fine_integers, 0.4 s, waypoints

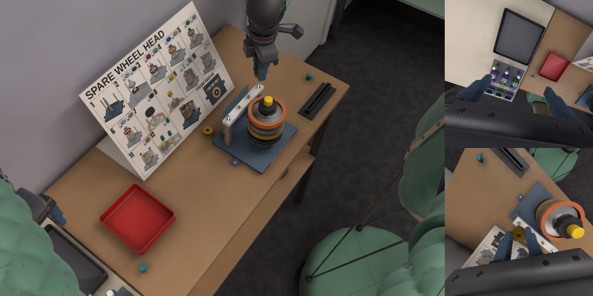R 588 -75 1049, 0 0 -100, -71 71 0, 27. L 708 594 1186, 0 0 -100, 0 -100 0, 110. Camera 298 659 1903, 26 -47 -84, -88 -47 -1
58793,-7459,104930,12013,-29012,-4,2685,70845,59363,118560,31399,-10,-22,11000

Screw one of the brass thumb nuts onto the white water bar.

58669,-7434,102953,12033,-29077,-5,43,70842,59395,118534,31407,-7,-23,11000
